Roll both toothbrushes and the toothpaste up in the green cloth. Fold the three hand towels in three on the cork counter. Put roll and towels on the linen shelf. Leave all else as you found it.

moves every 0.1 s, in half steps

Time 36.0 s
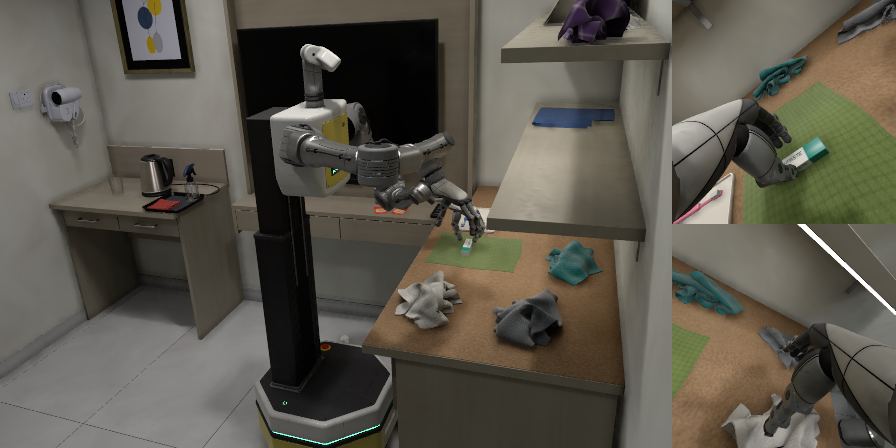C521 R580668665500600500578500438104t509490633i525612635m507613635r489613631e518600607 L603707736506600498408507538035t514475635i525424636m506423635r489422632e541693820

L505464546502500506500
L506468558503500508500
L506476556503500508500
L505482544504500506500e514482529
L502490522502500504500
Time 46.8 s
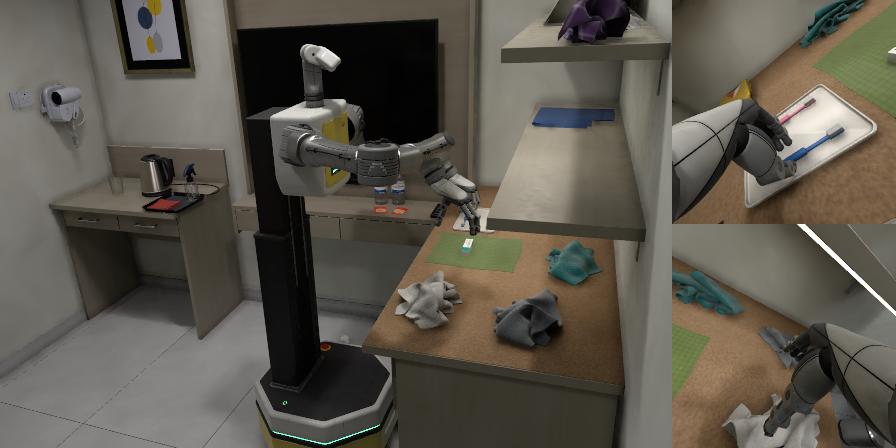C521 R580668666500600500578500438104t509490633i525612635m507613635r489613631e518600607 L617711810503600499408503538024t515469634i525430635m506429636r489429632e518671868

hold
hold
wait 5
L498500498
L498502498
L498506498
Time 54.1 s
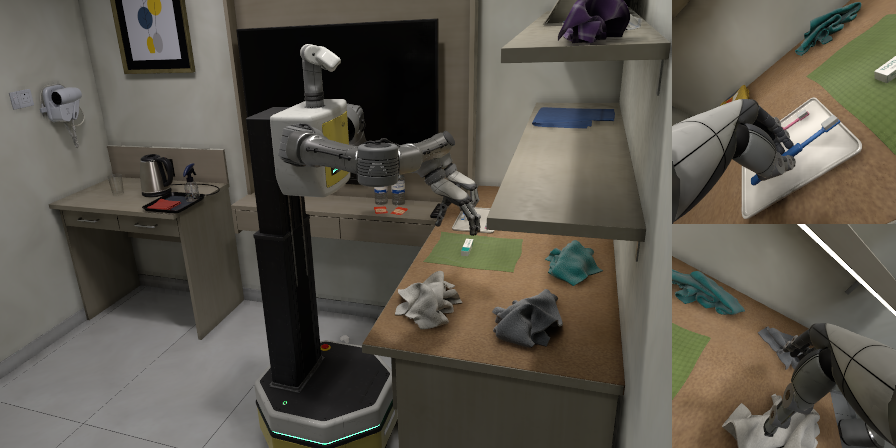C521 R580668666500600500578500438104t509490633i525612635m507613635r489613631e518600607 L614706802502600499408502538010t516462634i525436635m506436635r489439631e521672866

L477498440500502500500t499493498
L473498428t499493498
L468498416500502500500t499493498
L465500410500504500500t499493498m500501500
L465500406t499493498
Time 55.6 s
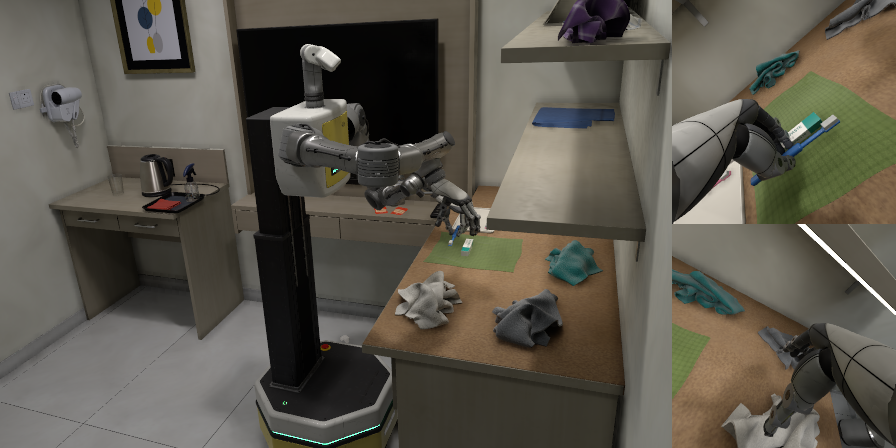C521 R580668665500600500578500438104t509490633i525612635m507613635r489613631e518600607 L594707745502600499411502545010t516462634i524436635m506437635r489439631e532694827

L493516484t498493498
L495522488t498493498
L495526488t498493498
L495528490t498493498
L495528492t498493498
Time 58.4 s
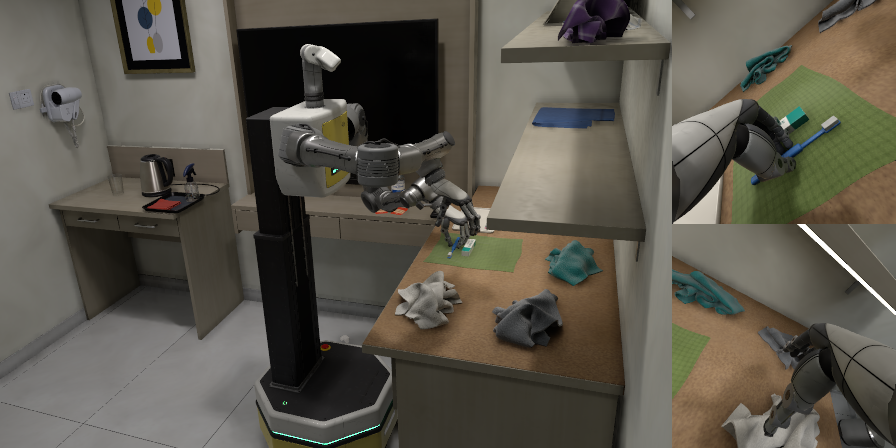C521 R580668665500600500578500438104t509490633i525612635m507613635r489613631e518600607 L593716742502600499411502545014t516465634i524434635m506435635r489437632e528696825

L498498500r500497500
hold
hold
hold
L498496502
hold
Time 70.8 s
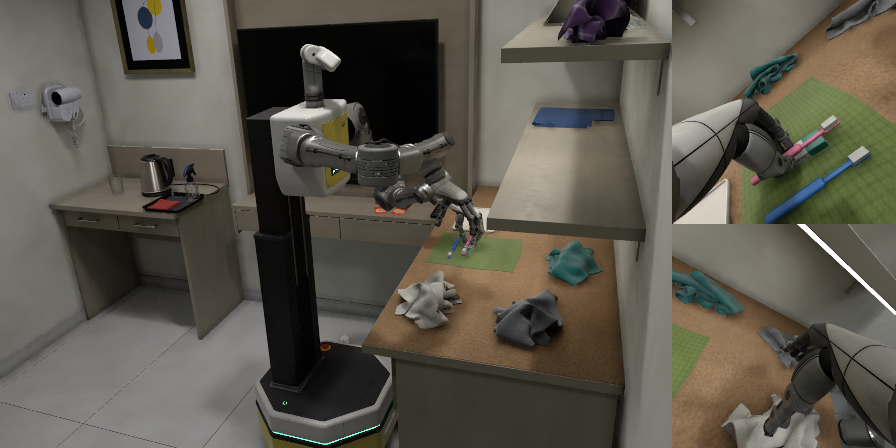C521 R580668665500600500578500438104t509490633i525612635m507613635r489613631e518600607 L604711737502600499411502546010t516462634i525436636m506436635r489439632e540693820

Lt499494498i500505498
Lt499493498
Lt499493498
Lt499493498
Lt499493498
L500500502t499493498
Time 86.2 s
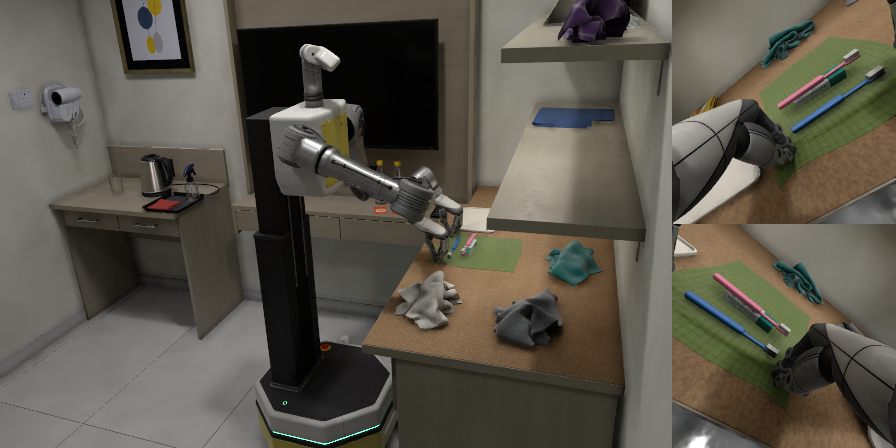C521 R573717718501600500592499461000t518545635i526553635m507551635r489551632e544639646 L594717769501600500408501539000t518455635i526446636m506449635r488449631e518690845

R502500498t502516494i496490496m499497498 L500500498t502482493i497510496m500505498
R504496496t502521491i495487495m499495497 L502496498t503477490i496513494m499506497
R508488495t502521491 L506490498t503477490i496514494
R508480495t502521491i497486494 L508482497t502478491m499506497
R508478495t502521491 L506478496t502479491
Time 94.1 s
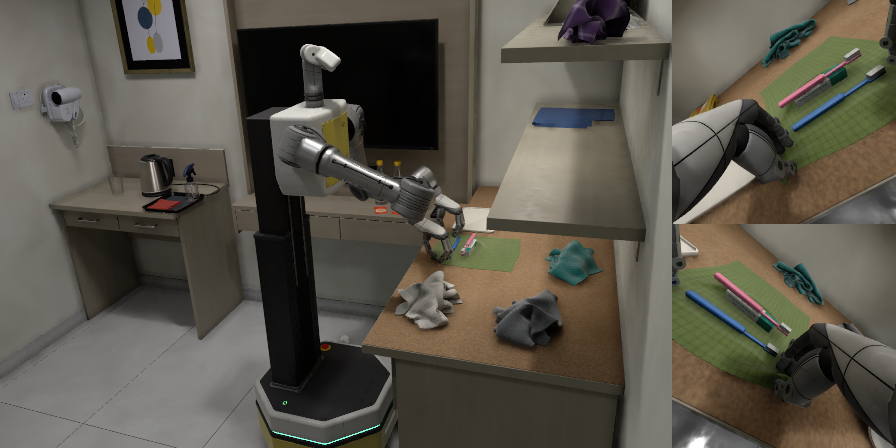C521 R573717718501600499593499462015t517539632i524569634m506571634r489568631e544638646 L594717769501600499407501538019t515468635i525432637m507435636r488435632e516690845

Rt499502500m500498500 L496506500t501494500m500506500r500506500
Rt499502500i500497500m500497500r500498500 Lt501494500m500506500r500506500
Rt499502500 Lt501494500m500507500r500506500
Rt499502500m500497500 Lt501493499m499501499r500506500
R496504500t499502499i500496499m500497499r500498500 Lt501493499r500506500
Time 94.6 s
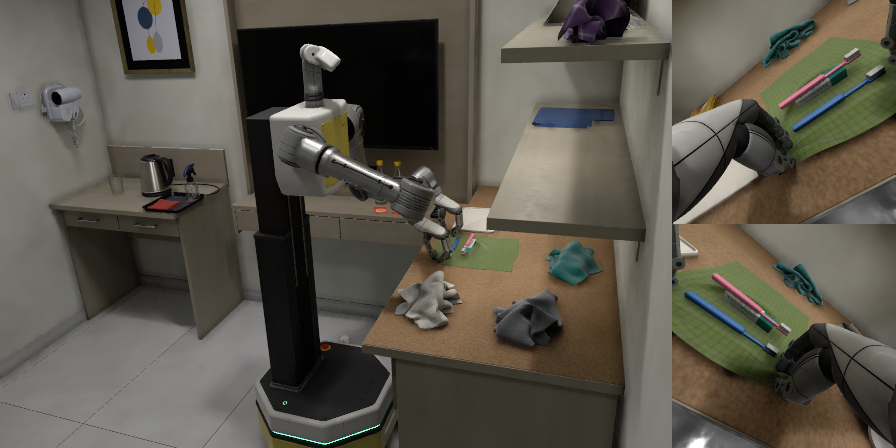C521 R573717718501600499593498462012t517541632i525568635m506569635r489566631e544638646 L594717769501600499407501538008t516462635i524435635m507441636r488443632e517690845

Rt499502499m500497499 Lt501493499
Rt499502500i500496499 Lt500496498i500502499m500503499r500497499
Rt499501500m500499500 L498504498t501492497i500505499m500505499
Rt499501500r500499500 Lt501490497i500506499m500505499r500497500
R496504498t499501500m500499501 Lt501491497
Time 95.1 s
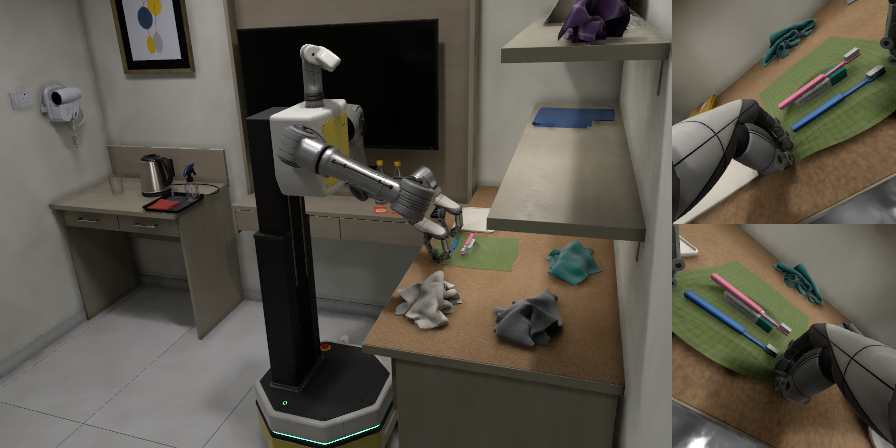C521 R573717718501600499593499462007t517543632i525566634m506566634r489564631e544638646 L593717769501600500407501538000t518456633i525438635m506443635r488444631e516690845

Rt499501500i499497500 Lt500493498
R496504498t499502500m500499500r500499500 L498504500t500494498m500503499r500501500
R498504498t499502500i500496500m500498500 L500504500t500495498
Rt499502499i500496499m500498500r500498500 Lt500495498
R498504496t499502499i500496499m500498500 L500506500t500495498
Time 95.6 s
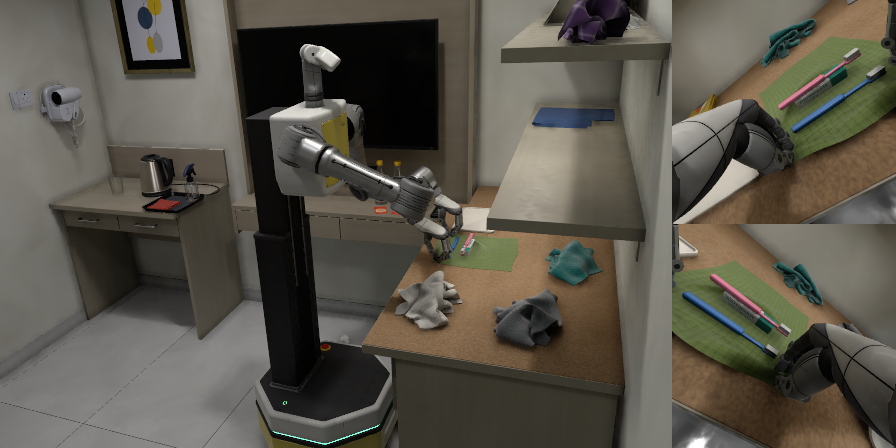C521 R573717718501600499593498462003t518544632i525564635m506564634r489562631e544638646 L594717769501600499407501538000t518454633i525439635m506444635r488445631e517690845

R498504498t499502499m500498500r500498500 L502504500t500494498
R498504498t499502500 L502504500t500494498
R500504498t499501500i499497499 Lt500494498
Rt499501500 L502504498t500494498
R500504496t499502500m500499500r500499500 Lt500494498
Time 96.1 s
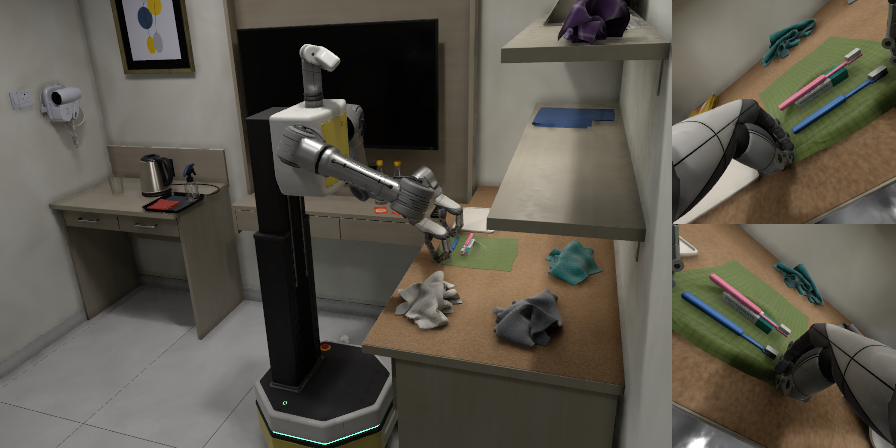C521 R574717718501600499593499462001t518545632i524563634m506562634r489560631e544638646 L594717769501600499407501538000t518454633i525440634m506444635r488445631e517690845

Rt499502500i500497500 Lt500494498
Rt499502499m500499500 L500504500t500494498
R500506496t500503499i500497499m500499500r500499500 Lt500494498
R500506498t500503499i499497499 Lt500494498
R498504498t500503499m500499500 Lt500494498
Rt500503499 Lt500494498
Rt500503499 Lt500494498
Rt500503499 Lt500494498
Rt500503499 Lt500494498
Rt500503499 Lt500494498
Rt500503499 Lt500494498
Rt500503499 Lt500494498
Rt500503499 Lt500494498
Rt500503499 Lt500494498
Rt500503499 Lt500494498
Rt500503499 Lt500494498
Rt500503499 Lt500494498
Rt500503499 Lt500494498
Rt500503499 Lt500494498
Rt500503499 Lt500494498
Rt500503499 Lt500494498
Rt500503499 Lt500494498
Rt500503499 Lt500494498
Rt500503499 Lt500494498
Rt500506498i500496499m500499500 Lt500492497i499502499m500503499
Rt501513495i499492497m500497499 Lt501485494i499506497m500505498
Rt501516494i499491497m500496499 Lt502482493i499508497
Rt501516493i499490496m500496498 L500504500t502482492m499505497
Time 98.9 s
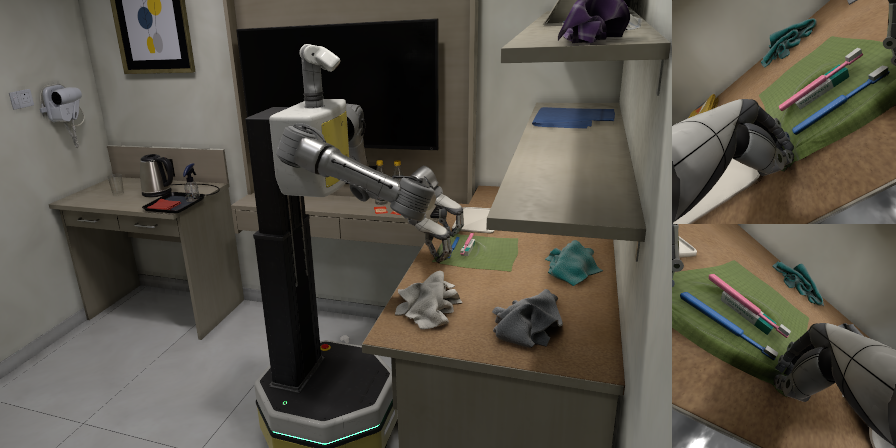C521 R574717718501600499593499462000t518545632i524561634m507561634r489559631e544638646 L594717769501600500407501538000t518454633i524441633m507444635r488445631e518690845

Rt501516493m500495498r500499500 Lt501482492m499506497
Rt501516493 Lt501483492
Rt501516493 L500504500t501483493
Rt501515493 Lt501484493
R498504498t501516493 L500504500t501484493
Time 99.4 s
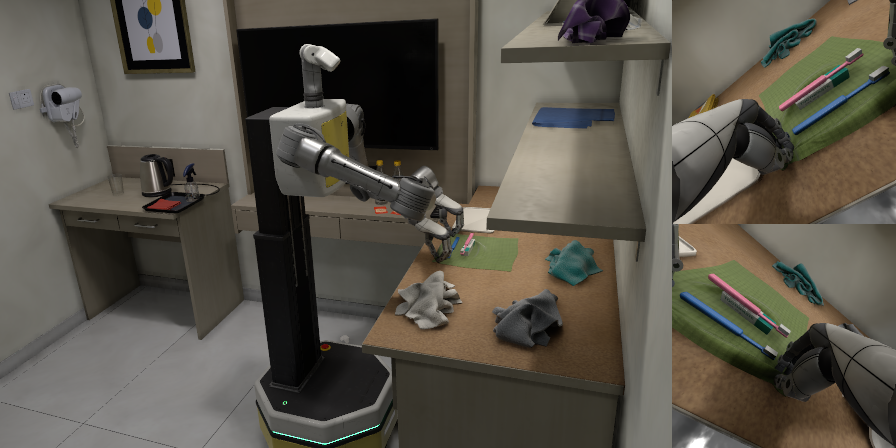C521 R574717718501600499593499462000t518546632i525561634m507561634r489558631e544638646 L595717769501600499407501538000t519451632i525441634m506445634r488445631e518690845

R498502498t501516494 L502502498t501485494r500501500
R500498498t501516494 L502500498t501485494
R502494496t501516494 L504496498t501485494i498508497
R504490496t501516494m499494498r500499500 L504490498t501486493
R502484496t501516493i498489496 L504484498t501486493
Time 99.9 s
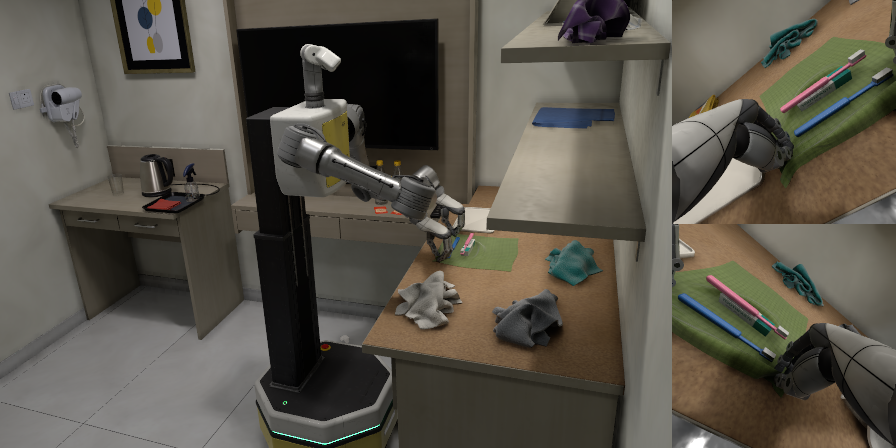C521 R575716717501600499593499462000t518547632i525561634m506560634r489557631e544637646 L596716768500600500407500538000t519448631i524439635m506449633r488446631e519690844

R502484498t501516493 L504482496t501487494m500503499
R502484498t501516493m500495498 L504484496t501487494
R504486498t501516493 L504486498t501487494
R502488498t501516493r500499500 L502490498t501487494i499511496
R502492498t501516493 L502492498t501487494r500501500
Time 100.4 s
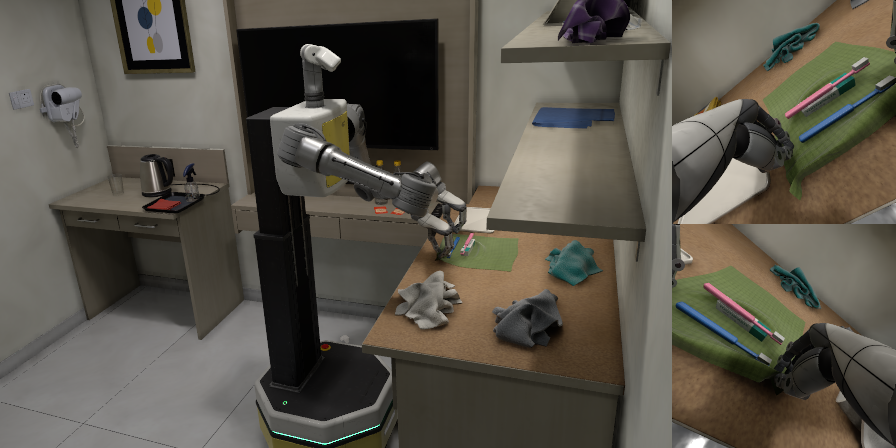C521 R576713717501600499593499462000t518547632i526561635m506559634r489556631e545634645 L597713768500600500407501538000t519448631i525439635m506450633r488446631e522690844

Rt501516493 Lt501487494
Rt501516493 Lt501487494r500499500
Rt501516493 Lt501487494
Rt501516493 Lt500489495i498510496m500501500r500498500
Rt501516493 Lt498502499i499501498m501491501r500491501
Rt501516493 Lt496523503i501487501m501477503r500479501
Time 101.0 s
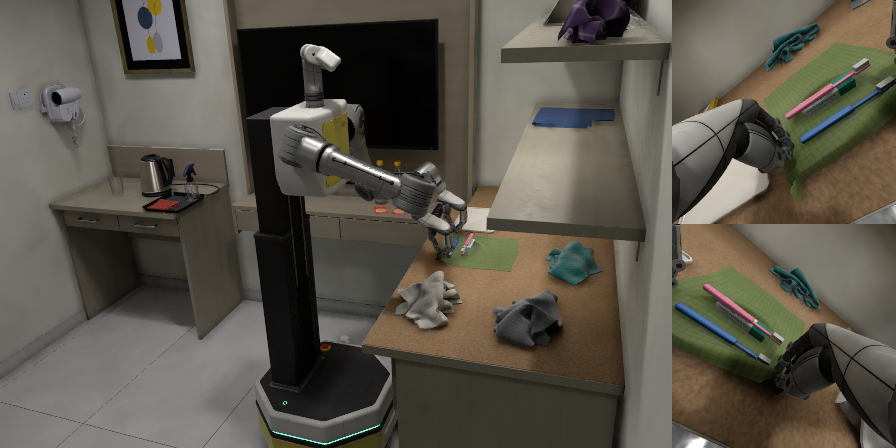C521 R576713717501600499593499462000t518547632i526561635m506559634r489556631e545634645 L597713768500600500407501538000t519449631i525438634m506445633r488439632e522690844

Rt501516493 Lt495530503i500481501m500472503r500475500
Rt501516493 Lt495528502i500482501m500482501r500484499
Rt501516493 Lt498514500m500490500r500492499
Rt501516493 Lt499505500i499497500
Rt501516493 Lm500497500
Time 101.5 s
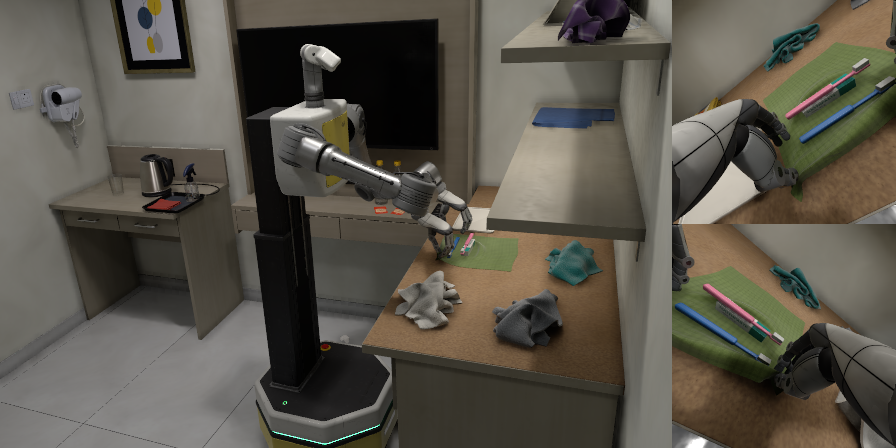C521 R576713717501600499593499462000t518547632i526561635m506559634r489556631e545634645 L597713768500600500407501538046t514480634i525418636m507418636r488417631e522690844

Rt501516493
Rt501516493
Rt501516493 L496498500
Rt501516493
Rt501516493 L494498500
Rt501516493 L494498500
Rt501516493 L492498501
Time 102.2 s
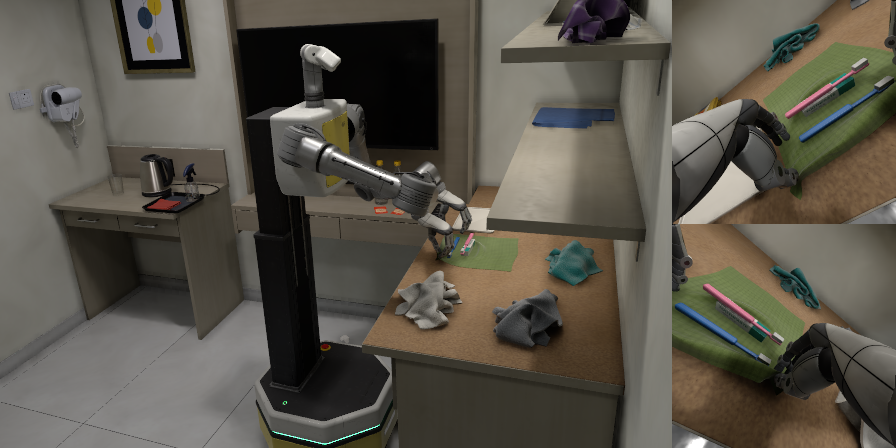C521 R576713717501600499593499462000t518547632i526561635m506559634r489556631e545634645 L597713768500600500407501538046t513480634i525418636m507418635r488417631e522690844

Rt501516493 L492498501
Rt501516493 L492498501
Rt501516493 L492498501
Rt501516493 L492498501
Rt501516493 L492498501
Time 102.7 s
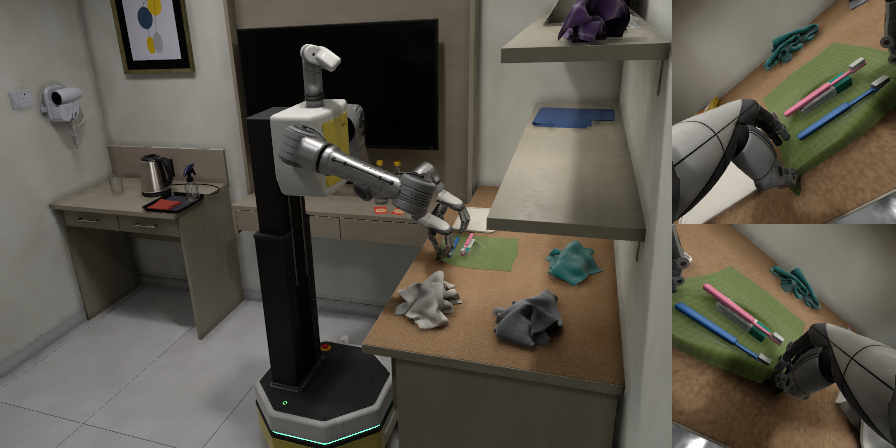C521 R576713717501600499593499462000t518547632i526561635m506559634r489556631e545634645 L596713768500600500407501538046t513480634i525418636m507418635r488417631e520690844

Rt501516493 L494498500
Rt501516493 L494498500
Rt501516493 L494500500
Rt501516493 L494502500
Rt501516493 L494504500
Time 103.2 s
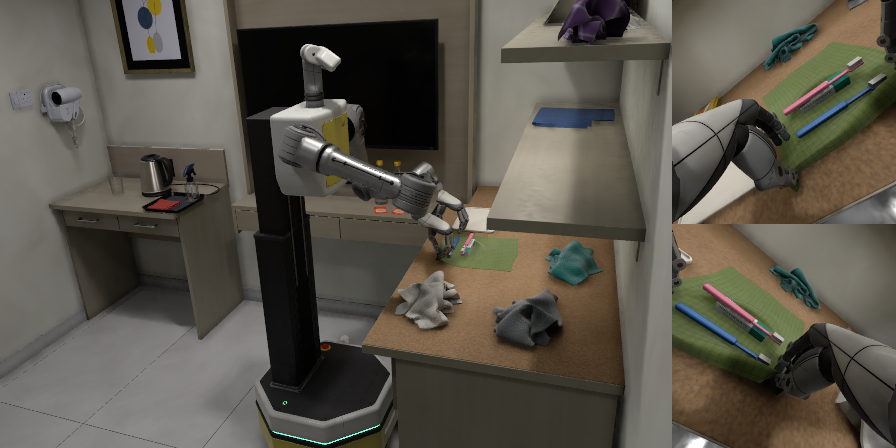C521 R576713717501600499593499462000t518547632i526561635m506559634r489556631e545634645 L594713769500600500407501538046t513480634i525418636m507418635r488417631e519690845

Rt501516493 L496508500
Rt501516493 L496512500
Rt501516493 L494512500
Rt501516493 L494510500
Rt501516493 L496508500500502498500
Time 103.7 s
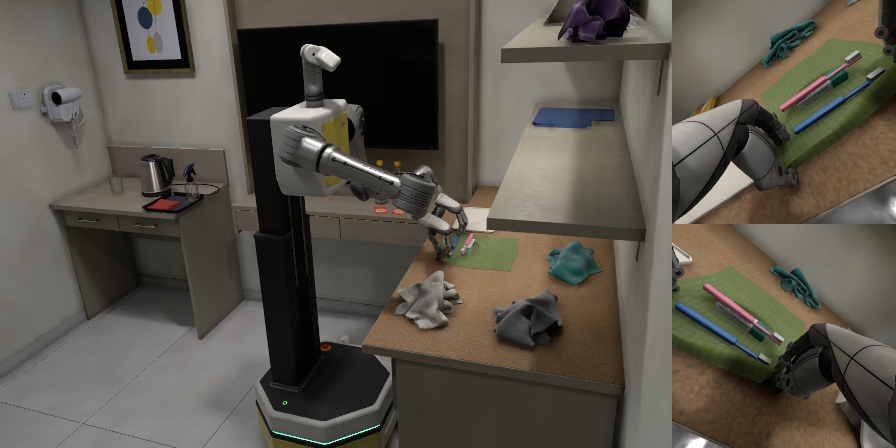C521 R576713717501600499593499462000t518547632i526561635m506559634r489556631e545634645 L594716769500600500407501538046t513480634i525418636m507418635r488417631e517690845

Rt501516493 L498506500
Rt501516493
Rt501516493
Rt501516493
Rt501516493
Rt501516493
Rt501516493 L498500498
Rt501516493 L498502498
Rt501516493
Rt501516493
Rt501516493
Rt501516493 L496504500
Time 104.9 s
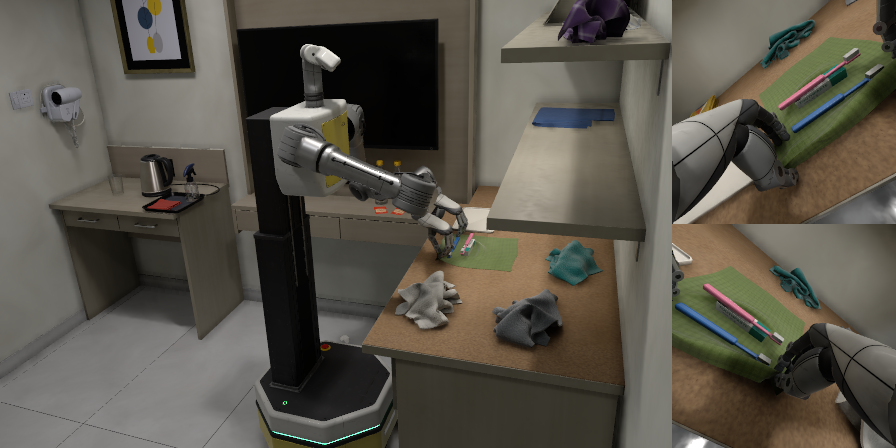C521 R576713717501600499593499462000t518547632i526561635m506559634r489556631e545634645 L594717769501600500408501539046t513481634i525418636m507418635r488417631e516690845

Rt501516493
Rt501516493
Rt501516493 L498502498
Rt501516493
Rt501516493
Rt501516493 Lt500499500m499500500
Rt501516493 Lt500497500i500503500m500503500r500502500
Rt501516493 Lt501495500i500505500m500505500r500505500
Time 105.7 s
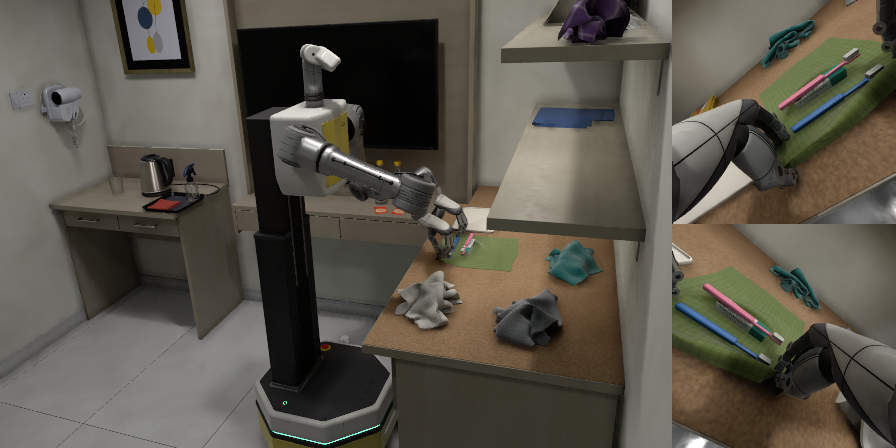C521 R576713717501600499593499462000t518547632i526561635m506559634r489556631e545634645 L594717769501600500408501539045t514480634i525419636m506420635r488419631e516690845

Rt501516493 L498504500i500506500
Rt501516493 Lt501495500i500506500m500505500r500505500
Rt501516493 Lt501495500i500506500m500505500r500505500
Rt501516493 Lt501495500i500507499m500505500r500505500
Rt501516493 Lt501494500i500508499m500505500r500505500
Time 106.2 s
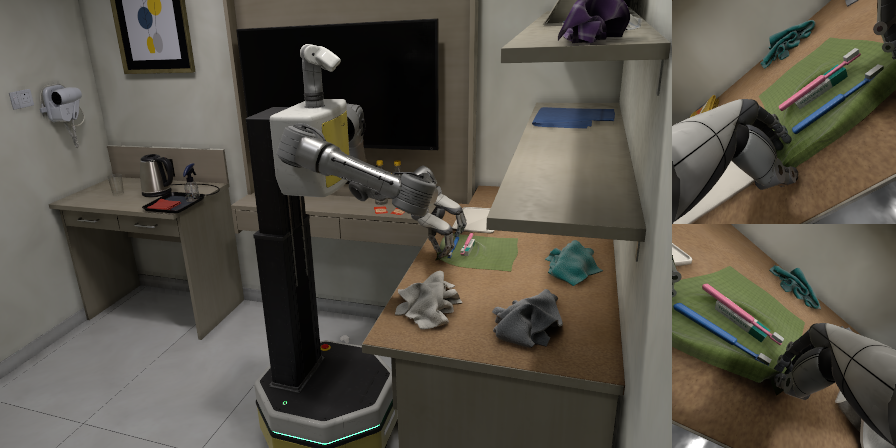C521 R576713717501600499593499462000t518547632i526561635m506559634r489556631e545634645 L594717769501600499408501538035t514478634i525426636m506427635r488427631e516690845

Rt501516493 Lt501494500i500507500m500505500r500505500
Rt501516493 L498502498t501494500i500505500m500505500r500505500
Rt501516493 Lt501493500i500505500m500505500r500505500
Rt501516493 L498504498t501492500i500507500m500505500r500505500
Rt501516493 Lt502491499i500506500m500506500r500505500
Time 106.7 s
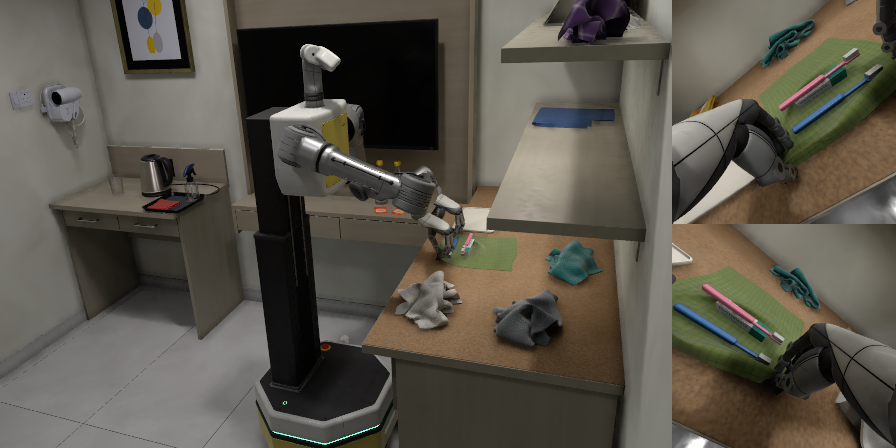C521 R576713717501600499593499462000t518547632i526561635m506559634r489556631e545634645 L593717769501600500408501539024t514475635i525436636m506435636r488435631e517690845

Rt501516493 Lt502489499i500506500m500506500r500505500
Rt501516493 Lt502489499i500507500m500506500r500505500
Rt501516493 Lt502490499i500507499m500506499r500505500
Rt501516493 Lt501493500i500508499m500506500r500505500
Rt501516493 Lt501495500i500507499m500506500r500505500
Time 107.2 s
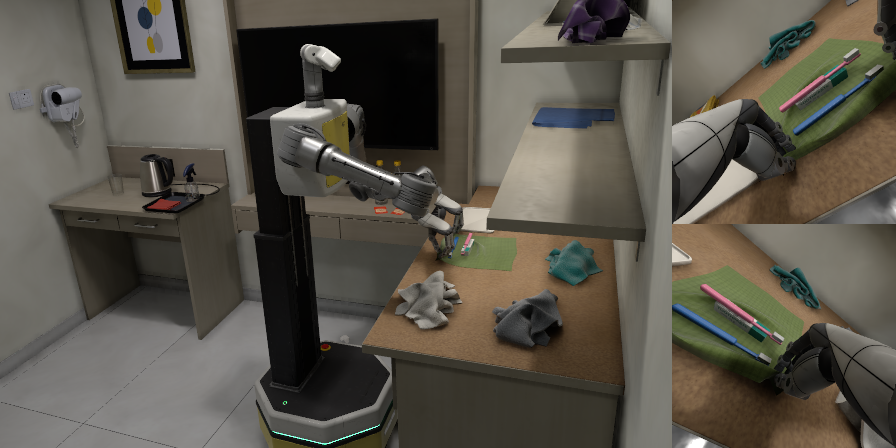C521 R576713717501600499593499462000t518547632i526561635m506559634r489556631e545634645 L594717769501600499408502538005t516464635i525444636m507442636r488442631e516690845

Rt501516493 Lt501494500m500506500r500505500
Rt501516493 L496504500t501493499m500500499r500505500
Rt501516493 Lt501492499
Rt501516493 Lt501496499i499501500m500502499
Rt501516493 Lt501492498i498503499m500504499
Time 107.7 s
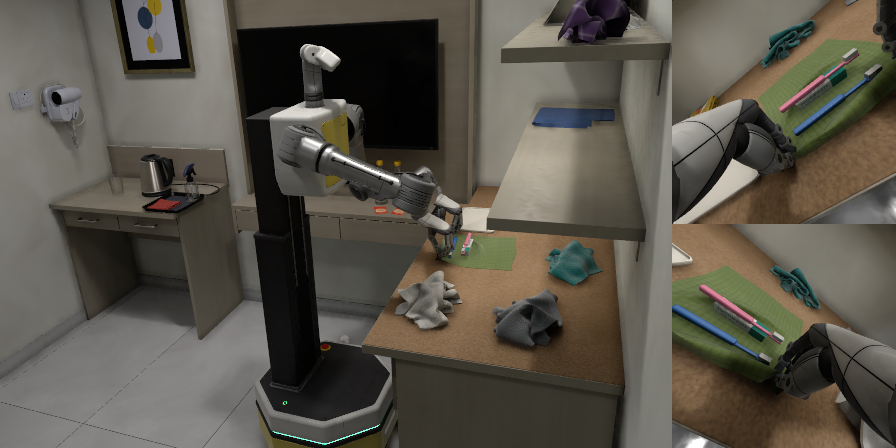C521 R576713717501600499593499462000t518547632i526561635m506559634r489556631e545634645 L594717769501600499408501539000t517461635i526446636m507444636r488449632e516690845

Rt501516493 Lt501488496i498507497m499506498
Rt501516493 Lt502486495
Rt501516493 Lt502486496
Rt501516493 Lt502486496i498506498m500504499
Rt501516493 L498504498t502485496
Rt501516493 Lt502485496
Rt501516493 L500504498t502485495m500504498
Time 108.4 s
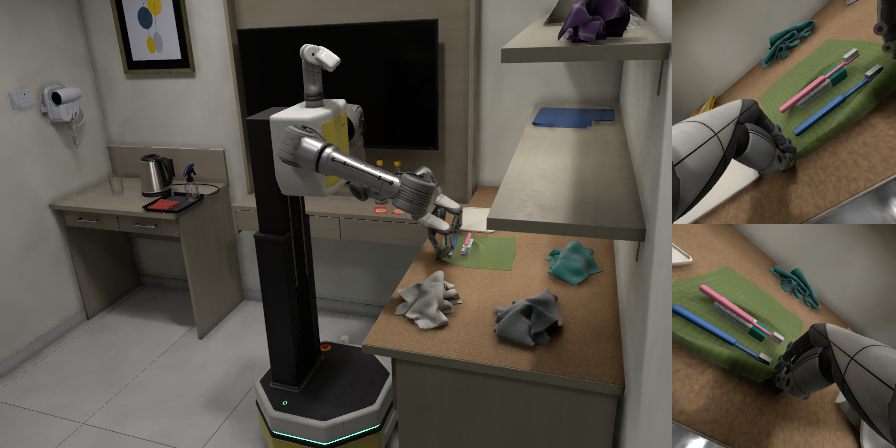C521 R576713717501600499593499462000t518547632i526561635m506559634r489556631e545634645 L594717769501600500408501538000t517461635i525447635m506447636r488449631e517690845

Rt501516493 L502504498t502485495
Rt501516493 L502504498t502485495
Rt501516493 L502504498t502485495
Rt501516493 L504504498t502485495
Rt501516493 Lt502485495
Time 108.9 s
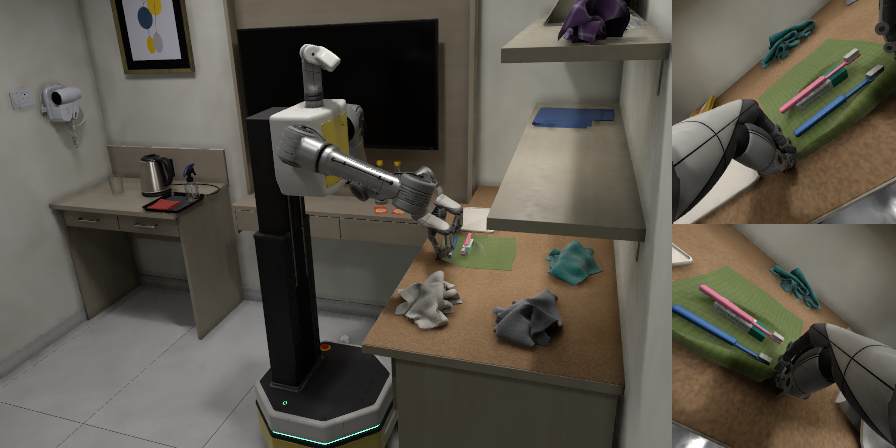C521 R576713717501600499593499462000t518547632i526561635m506559634r489556631e545634645 L594717769501600500408501539000t516461635i525447635m507447635r488449631e517690845

Rt501516493 L502504498t502485496
Rt501516493 L502504498t502485496
Rt501516493 L502504498t502485496
Rt501516493 L504504498t502485495
Rt501516493 Lt502485495
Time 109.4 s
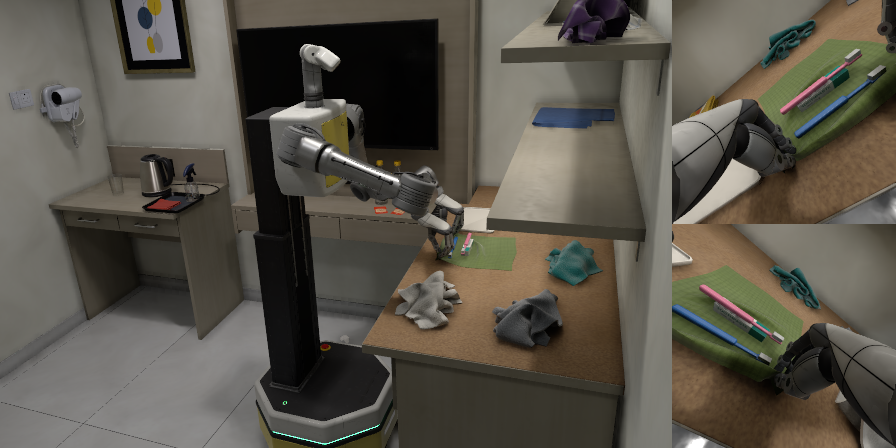C521 R576713717501600499593499462000t518547632i526561635m506559634r489556631e545634645 L595717769501600500408501539000t516461635i525447635m507447635r488449631e518690845

Rt501516493 L502504498t502485495
Rt501516493 Lt502485496
Rt501516493 L500502498t502485496
Rt501516493 Lt502485496
Rt501516493 L500504498t502485495
Rt501516493 Lt502485495
Rt501516493 Lt502485495
Rt501516493 Lt502485495
Rt501516493 Lt502485495
Rt501516493 Lt502485496
Rt501516493 Lt502485496
Rt501516493 Lt502485496
Rt501516493 Lt502485495
Rt501516493 L498502498t502485495
Rt501516493 Lt502485495
Rt501516493 Lt502485495
Rt501516493 L498504500t502485495
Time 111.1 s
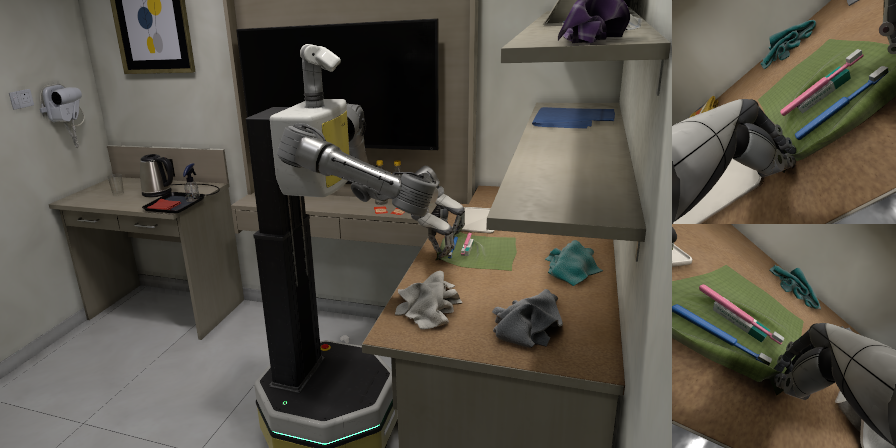C521 R576713717501600499593499462000t518547632i526561635m506559634r489556631e545634645 L596717768501600500408501539000t516461635i525447635m507447635r488449631e519690844

Rt501516493 Lt502485496
Rt501516493 Lt502485496
Rt501516493 Lt502485496
Rt501516493 Lt502485495
Rt501516493 Lt502485495
Rt501516493 Lt502485495
Rt501516493 Lt502485495
Rt501516493 Lt502485495
Rt501516493 Lt502485495
Rt501516493 Lt502481494i497509497m500505498
Rt501516493 Lt503474491i496513495m499507497
Rt501516493 Lt503472489i496514494m499508496
Rt501516493 Lt503473489
Rt501516493 L498502500t503472489
Rt501516493 L496502500t503472489
Rt501516493 Lt503472489
Rt501516493 L496500500t503472489
Rt501516493 Lt503472489
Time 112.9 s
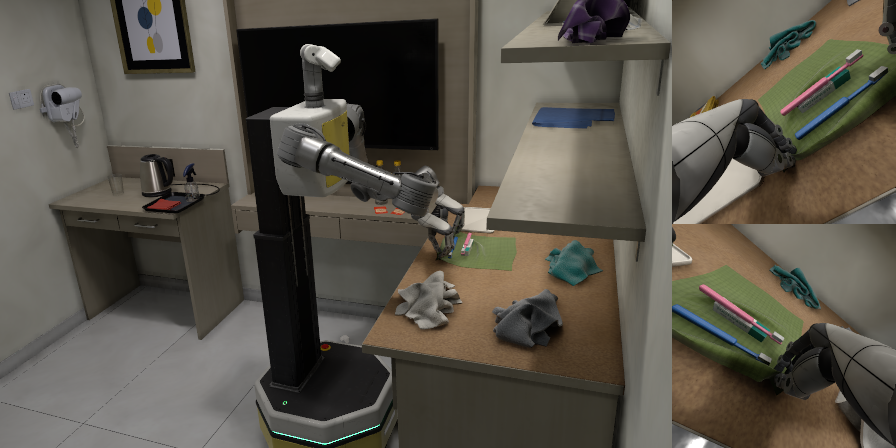C521 R576713717501600499593499462000t518547632i526561635m506559634r489556631e545634645 L596717768501600499408501538000t517461635i526448635m506447636r488449631e518690844

Rt501516493 L498498500t503472489
Rt501516493 L500496500t503472489
Rt501516493 L500492498t503472489
Rt501516493 L502488498t503472489
Rt501516493 L502486496t503472489
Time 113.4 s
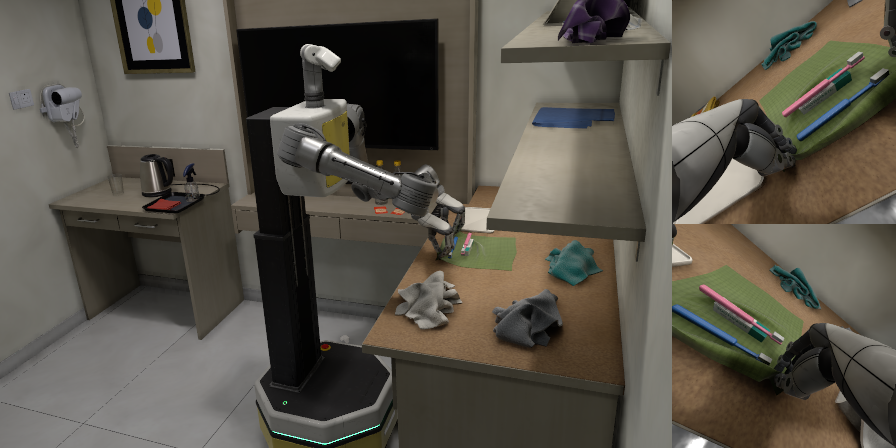C521 R576713717501600499593499462000t518547632i526561635m506559634r489556631e545634645 L596715768501600500408501538000t517461635i526448635m506447636r488449631e519690844

Rt501516493 L502488498t503472489
Rt501516493 L502488498t503472489
Rt501516493 L502490498t503472489
Rt501516493 L500492498t503472489
Rt501516493 L500494498t503472489
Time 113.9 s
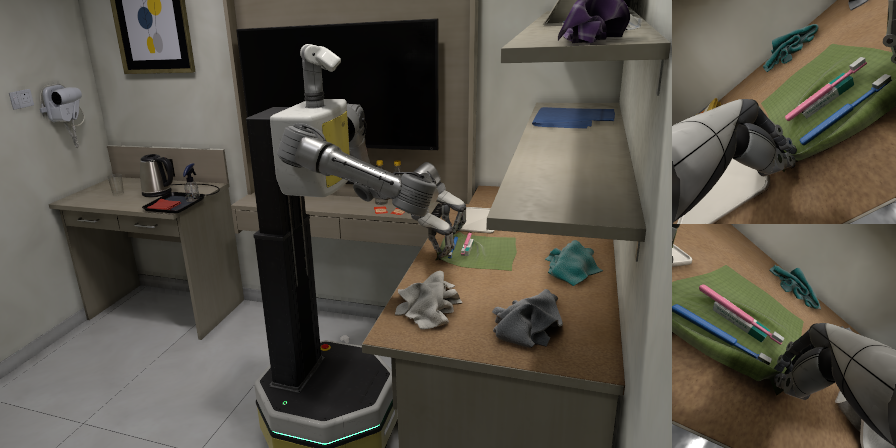C521 R576713717501600499593499462000t518547632i526561635m506559634r489556631e545634645 L597713768501600499408501538000t517461635i526448635m506447636r488449631e521690844

Rt501516493 Lt503472489
Rt501516493 Lt503472489
Rt501516493 Lt503472489
Rt501516493 Lt503472489
R498496498t501516493 Lt503472489
R500494498502500502500t501516493 L500496498502500502500t503472489
R504492496502500504500t501516493 L504492498502500506500t503472489
R508488493503500508500t501516493 L510486495503500508500t503472489
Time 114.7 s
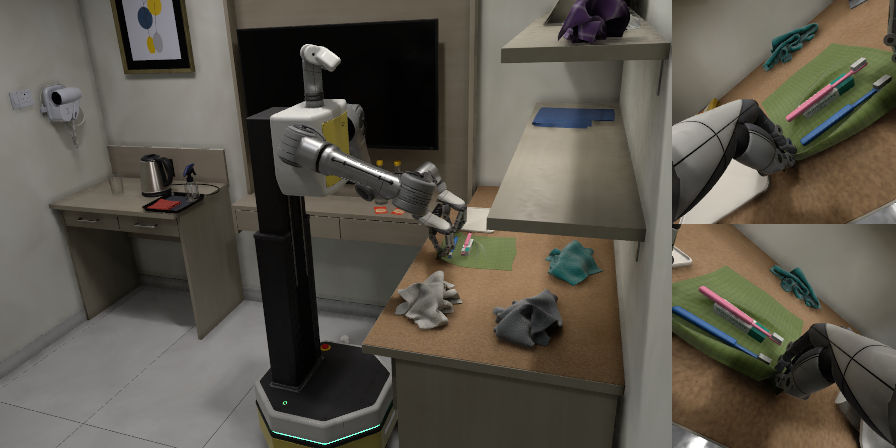C521 R576712717499600500593501462000t518547632i526561634m506559634r489556631e545633644 L598713768499600500408499538000t517461635i526448635m506447636r488449631e523690843

R511484491505500510500t501516493 L514482495505500510500t503472489
R513480491505502512500t501516493 L516480495505500512500t503472489
R513480491507500514500t501516493 L516480493505500514500t503472489
R515482491507500514500t501516493 L518482493507500516500t503472489
R517484491507500514500t501516493 L518484493507500516500t503472489
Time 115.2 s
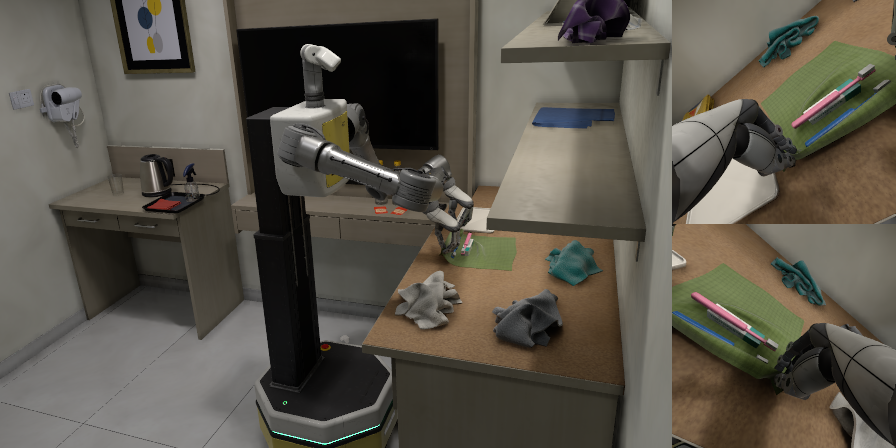C521 R580708715489599505592512462000t518547632i526561634m506559634r489556631e544629640 L602709767488599505408487538000t517461635i526448635m506447636r488449631e535688839

R517488491505500514500t501516493 L518488493505500514500t503472489
R517492489505500514500t501516493 L517492491505500512500t503472489
R517494489507500514500t501516493 L519494491505500514500t503472489
R519496489507500514500t501516493 L521496490507500514500t503472489
R523496488507500514500t501516493 L523496488507500516500t503472489
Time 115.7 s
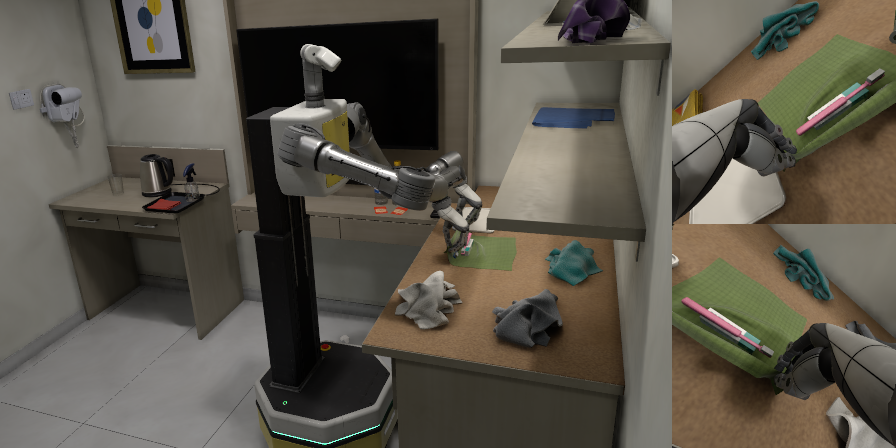C521 R585706713476597510589526463000t518547632i526561634m506559634r489556631e544627638 L607707765476597510411474537000t517461635i526448635m506447636r488449631e546686834

R523496488507500516500t501516493 L523496488507500516500t503472489
R523498488507500516500t501516493i497489496 L523494490505500514500t503472489
R521498488505500514500t501516493 L521494490505500512500t503472489
R517496491505500510500t501516493 L517496491505500512500t503472489e541480483
R513496491505500508500t501516493i498488496 L516498493505500510500t503472489e540476493
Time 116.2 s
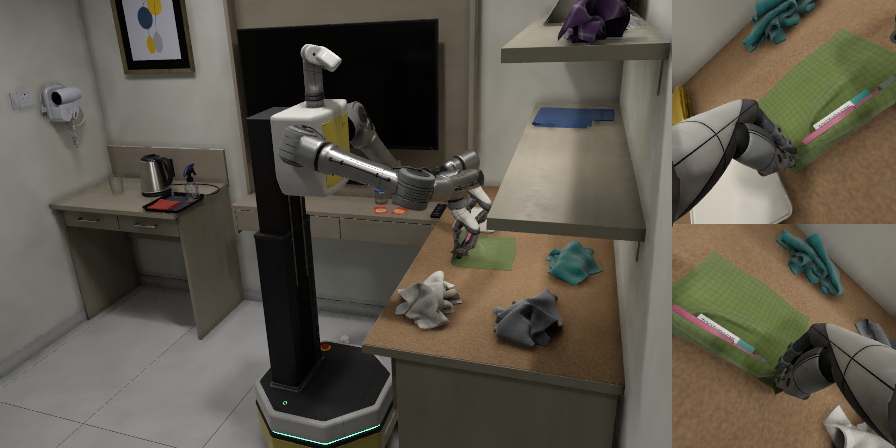C521 R590706710465593514585538465000t518547632i524561635m506559634r489556631e544628638 L612706763465593514414462535000t517461635i526448635m506447636r488449631e557682828

R510498493504500506500t501516493 L510496495504500506500t503472489e532476502
R504498496502500504500t501517493m500495498 L506496496502500504500t503472489e522482502
R500498498t501517493 Lt503472489
Rt501517493 Lt503472489
Rt501517493r500499500 Lt503472489
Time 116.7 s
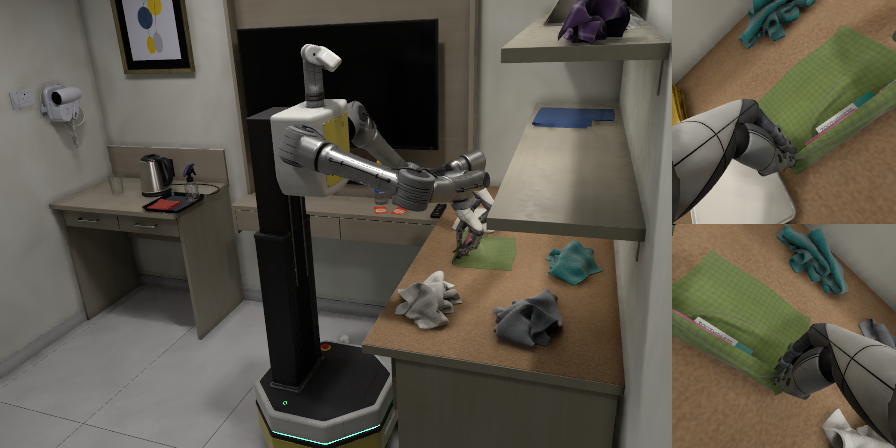C521 R592705710461591516584542466000t518546633i524561635m507559635r489556631e544628639 L614706762460590517416457534000t517461635i526448635m506447636r488449631e561678828

Rt501518492i498488495 Lt503472489
R498498498t501518492 Lt503472489
R502500496500500504500t501518492 L502500498500500502500t503472489e512490501
R506502496502500506500t501518492 L504502496502500506500t503472489e522482500
R510504495505500510500t501518492 L510504495505500510500t503472489e530476496
R512504493505500512500t501518492 L514506493505500512500t503472489e531476490
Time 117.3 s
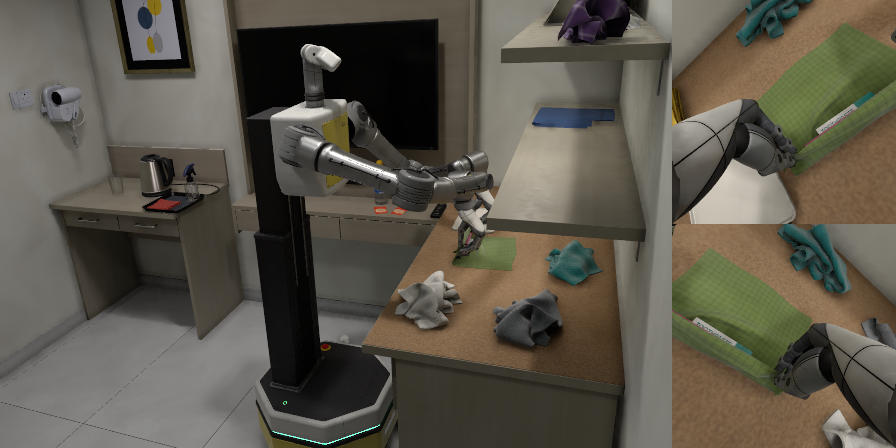C521 R593706709457589517582546466000t518547633i524561635m507559635r489555631e544629639 L615707761457588518418453534000t517461635i526448635m506447636r488449631e564676828

R513506491505500514500t501518492 L516506493505500512500t503472489e535476485
R513510491505502514500t501518492 L513508491505500514500t503472489e535476485
R514510493507502512500t501518492 L514510493505500512500t503472489e533476485
R512510493507500510500t501518492 L512508493505500510500t503472489e529476486
R510510493505500508500t501518492 L510510495503500508500t503472489e523480488
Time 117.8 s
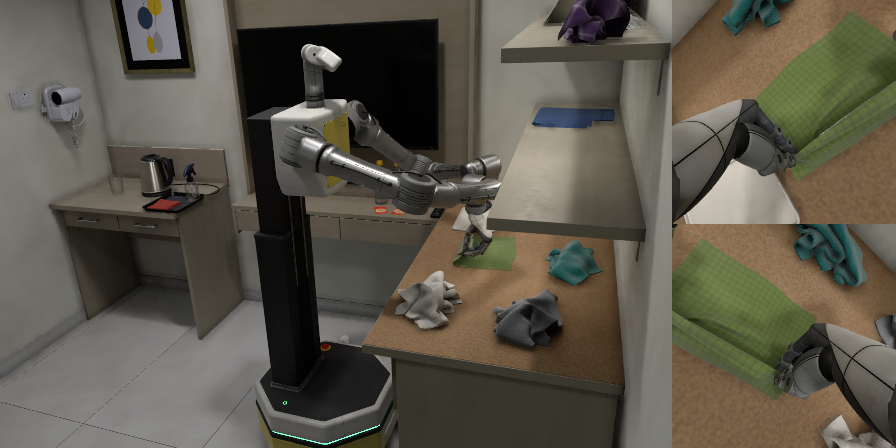C521 R597708708448582522576557469000t518547633i524561635m507559635r489555631e545632643 L619710760448582522424443531000t517461635i526448635m506447636r488449631e572670826

R506512496502500506500t501518492 L508512495503500508500t503472489e519482491
R506514496502500504500t501518492 L508514495502500506500t503472489e519484491
R504516496502500504500t501518492 L506514496502500504500t503472489e515486491
R502514496500500504500t501518492 L506510496t503472489e511492491
R500508498500500502500t501518492 L502508498500500502500t503472489
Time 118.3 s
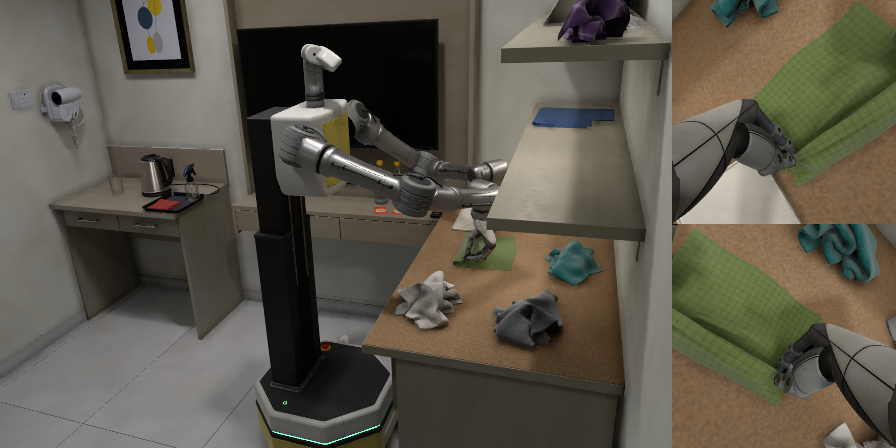C521 R599712707444579524573561470000t518547633i524561635m507559635r489555631e545635646 L621713759443579523427439530000t517461635i526448635m506447636r488449631e576666824

Rt501518492 Lt503472489
R498500498t501518492 Lt503472489
Rt501518492 Lt503472489
Rt501518492 L498498500t503472489
Rt501518492 Lt503472489
Rt501516493r500501500 Lt503474490i495512495m499507496r500499500
Rt500507497i499495498m500500499r499505500 L498498500500500498500t502484494i498501499m500500498r500493500
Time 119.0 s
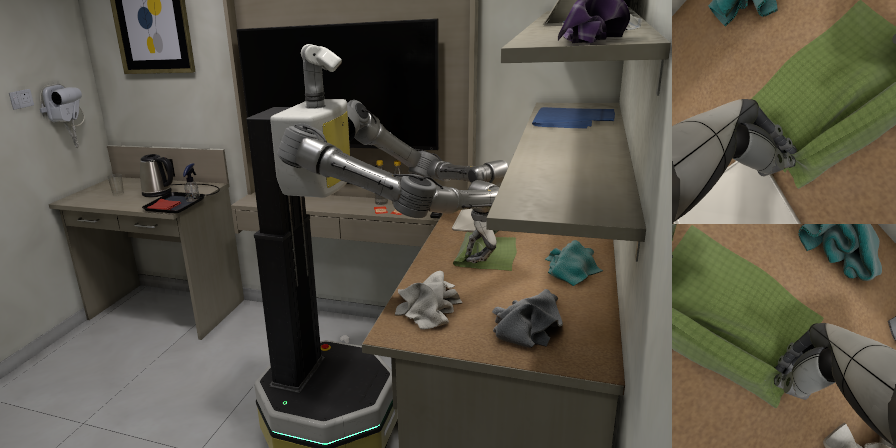C521 R599713707443579524573561470000t518546633i524561635m507559635r489555631e545635646 L621714759443579523427438530000t517460635i525447635m506447636r488449631e576666824

R498498498500500498500t498493500i500504499m500508500r500511500 L498498500500500496500t500500498i500490501m500488500r500483502
R498496498498500494500t497485502i501509501m500511501r500515500 L498498500500500494500t499509499i501483500m500487500r500482500
R498496498497500492500t497483502i501510501m500510501r500509500 L498498498497500492500t498512500i500484499m500486500
R500496500497500490500t498490501r500505500 L498496498495500490500
R500498498495500490500i500502500r500502500 L500496498495500490500t500503500i500497500
